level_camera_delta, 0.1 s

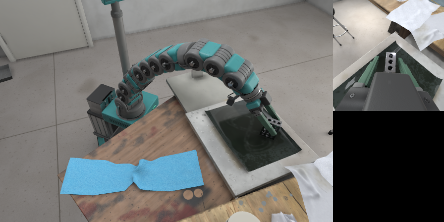R 366 636 502, 63 71 -33, -46 0 -89, 56. Camera 1508, -1 74 67, 100 1 0

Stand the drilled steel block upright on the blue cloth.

R508512496500500500500
